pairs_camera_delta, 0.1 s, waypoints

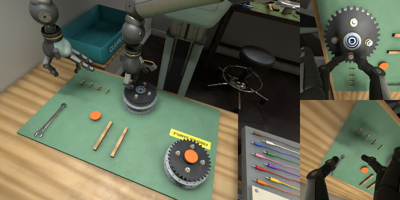R -340 -116 688, -10 64 76, 93 -21 29, 58, tips 0 -39 145, 23 103 129, 0 37 146, -23 101 131. L -77 -73 732, -10 64 76, -40 67 -62, 20, tips 0 20 145, 23 -98 134, 0 -18 147, -23 -103 129. Base. Camera 626, 10 -64 -76

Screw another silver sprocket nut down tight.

R: position x=+0 y=+0 z=+0 rotation rx=+0.0 ry=+0.3 rz=+0.8 grip=+1 thumb thumb_x=+0 thumb_y=+0 thumb_z=+0 index index_x=+0 index_y=+1 index_z=+0 middle middle_x=+0 middle_y=+0 middle_z=+0 ring ring_x=+0 ring_y=+2 ring_z=-2 | L: position x=+0 y=+5 z=+2 rotation rx=+1.6 ry=-12.4 rz=-14.5 grip=-1 thumb thumb_x=+0 thumb_y=+0 thumb_z=+0 index index_x=+0 index_y=-5 index_z=-4 middle middle_x=+0 middle_y=-1 middle_z=+0 ring ring_x=+0 ring_y=+0 ring_z=+1 | base forward=+0 left=+0 turn_left=+0.0
